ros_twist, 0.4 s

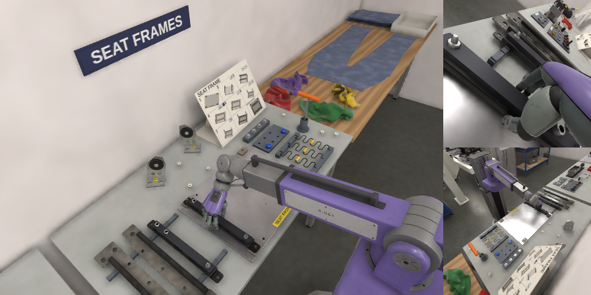R 593 94 37, -6 3 -100, -8 100 3, 34, tips 15 22 122, 22 72 123, 4 71 123, -13 70 119, -28 73 108. Base. Camera 163 560 999, 48 -56 -68, -79 -62 -4

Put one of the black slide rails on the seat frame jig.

twist: {linear: {x: 0.000, y: 0.000, z: 0.015}, angular: {x: 0.00, y: 0.00, z: 0.00}}
gripper: {position: 0.037}
thumb: {thumb_x: -0.007, thumb_y: -0.055, thumb_z: 0.015}
index: {index_x: 0.003, index_y: 0.033, index_z: 0.005}
middle: {middle_x: 0.000, middle_y: 0.021, middle_z: 0.005}
ring: {ring_x: 0.000, ring_y: 0.013, ring_z: 0.003}
little: {little_x: 0.000, little_y: 0.004, little_z: 0.000}
cmd_vel: {linear: {x: 0.000, y: 0.000}, angular: {z: 0.000}}
